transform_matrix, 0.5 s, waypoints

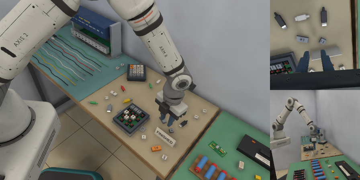R 205 -516 884, 0 1 -100, -72 -69 -1, 28. Base. Camera -259 -408 1479, 72 3 -69, 9 -100 4
matrix: 0.691 -0.723 0.005 0.205 -0.723 -0.691 0.006 -0.516 -0.001 -0.008 -1.000 0.884; gripper: 0.028
base: 0.000 0.000 0.000

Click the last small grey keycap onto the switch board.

matrix: 0.225 -0.974 0.001 0.201 -0.974 -0.225 0.000 -0.551 0.000 -0.001 -1.000 0.864
